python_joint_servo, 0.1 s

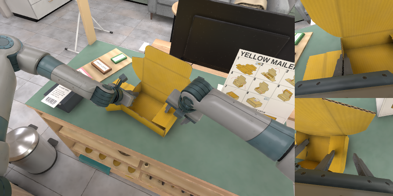R joints 107 18 -103 98 95 -66 81, 635 27 877, 21 21 -95, -1 -98 -22, 72. L joints 106 51 -122 127 35 -63 95, 665 265 820, 73 -1 -68, -1 -100 0, 2. Torso joints 543. Base. Camera 247 -75 1490, 51 33 -79, 58 -81 4
right.servo_j([1.866, 0.320, -1.802, 1.712, 1.657, -1.147, 1.418])
right.gripper.move(0.072)
left.servo_j([1.847, 0.896, -2.128, 2.209, 0.605, -1.101, 1.657])
left.gripper.move(0.002)
torso.move(0.543)
base.move(0.000, 0.000, 0.000)

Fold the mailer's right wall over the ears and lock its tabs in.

right.servo_j([1.915, 0.188, -1.938, 1.788, 1.393, -1.210, 1.661])
left.servo_j([1.840, 0.885, -2.138, 2.185, 0.638, -1.077, 1.640])
left.gripper.move(0.000)
torso.move(0.542)
